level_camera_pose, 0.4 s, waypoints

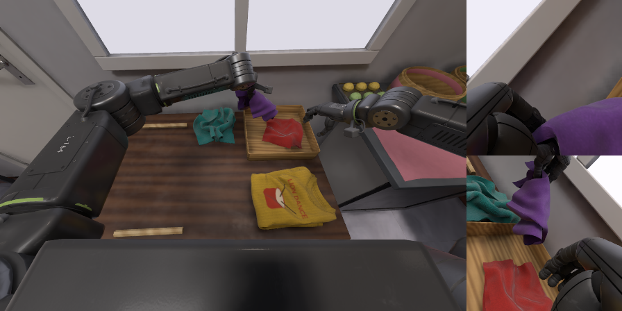R 265 388 355, -8 99 12, -52 -14 84, 50, tips 13 8 104, 17 71 105, 3 71 105, -10 71 102, -23 72 92. L 63 369 497, 6 98 20, -27 21 -94, 0, tips 15 -31 104, 19 -44 106, 4 -42 106, -11 -39 102, -23 -40 92. Base. Head 0 58. Camera 1336, 0 85 53, 100 0 0
R566597339492599512448486584050t500500500i500500500m500500500r500500500l500500500 L516592374506598520473521406000t500500500i500500500m500500500r500500500l500500500 B500500500 E500500

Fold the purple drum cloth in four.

R567597339492599512448486584051i501501500l500499500 L516592374505598520473520406000t500475489i497518492m499508496r500501500 B503494503
